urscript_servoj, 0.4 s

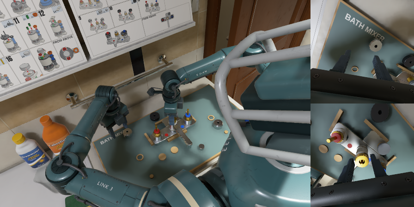R joints 98 12 -104 88 -82 78 -157, 457 0 943, 0 0 -100, 78 -63 0, 41. L joints 88 40 -91 83 -91 88 -119, 531 218 940, 0 -1 -100, 29 -96 0, 56. Torso joints 397. Base. Camera -57 310 1661, 63 -29 -72, -50 -86 -9
servoj([1.7094, 0.2168, -1.8122, 1.5349, -1.4282, 1.3645, -2.7463]) # right
rq_move(160) # right
servoj([1.5298, 0.6932, -1.5816, 1.4537, -1.5917, 1.5292, -2.0817]) # left
rq_move(124) # left
set_torso([0.397])
set_base([0.000, 0.000, 0.0000])

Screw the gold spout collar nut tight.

servoj([1.7094, 0.2168, -1.8121, 1.5349, -1.4282, 1.3648, -2.7477]) # right
rq_move(253) # right
set_base([0.000, 0.000, 0.0003])
